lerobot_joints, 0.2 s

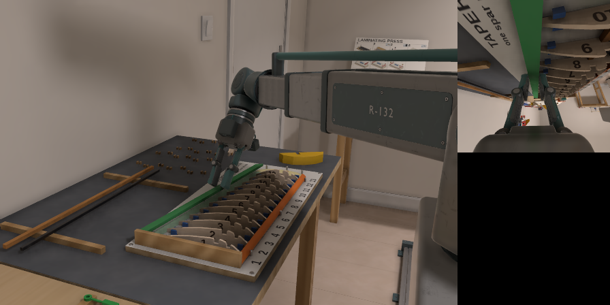R joints 46 85 111 110 28 -105 55, 543 -358 48, 8 56 -83, -99 14 0, 19. Torso joints 659. Camera 171 502 397, 36 -89 -29, -92 -39 2
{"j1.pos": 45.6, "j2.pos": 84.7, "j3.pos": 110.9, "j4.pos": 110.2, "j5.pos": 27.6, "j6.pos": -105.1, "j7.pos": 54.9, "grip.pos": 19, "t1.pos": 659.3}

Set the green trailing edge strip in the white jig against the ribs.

{"j1.pos": 45.4, "j2.pos": 83.6, "j3.pos": 111.5, "j4.pos": 110.8, "j5.pos": 27.5, "j6.pos": -104.0, "j7.pos": 54.6, "grip.pos": 0, "t1.pos": 659.4}
